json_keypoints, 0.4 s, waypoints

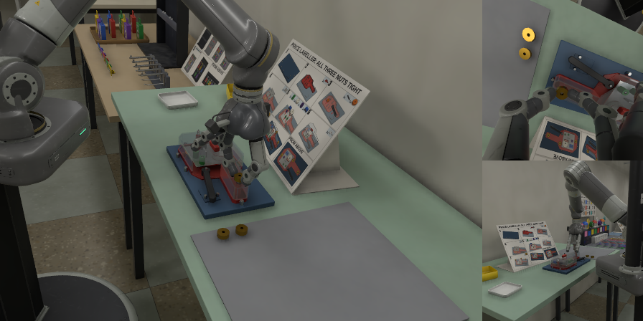R 553 32 947, 0 0 -100, -74 67 0, 20, tips 0 -24 175, 30 126 155, 0 19 177, -30 126 156. Base. Camera 608 -770 1450, -6 86 -51, 99 12 9
{"arm": {"points": [552.9, 32.1, 1066.6, 568.1, 18.7, 946.6, 538.6, 45.2, 946.5], "thumb": [0.0, -23.8, 175.4], "index": [30.3, 125.9, 155.5], "middle": [0.0, 19.2, 177.4], "ring": [-30.3, 126.2, 155.6]}, "base": [0.0, 0.0, 0.000]}

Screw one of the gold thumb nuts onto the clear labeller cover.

{"arm": {"points": [552.9, 31.8, 1066.7, 573.0, 17.8, 946.8, 533.7, 45.6, 946.6], "thumb": [0.0, -28.6, 175.8], "index": [30.3, 126.7, 155.8], "middle": [0.0, 24.5, 177.9], "ring": [-30.3, 125.8, 155.7]}}
